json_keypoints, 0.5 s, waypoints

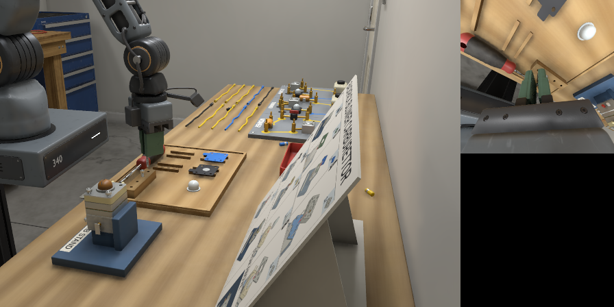R 383 -19 899, 0 0 -100, 73 -69 0, 8. Base. Camera 707 -832 1221, -18 92 -36, 98 20 1
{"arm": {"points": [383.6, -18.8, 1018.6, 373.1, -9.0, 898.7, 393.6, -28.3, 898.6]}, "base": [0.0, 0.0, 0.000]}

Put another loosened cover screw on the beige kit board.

{"arm": {"points": [385.1, -17.2, 1011.3, 374.0, -8.6, 891.4, 393.5, -27.1, 891.3]}, "base": [0.1, 0.0, 0.000]}
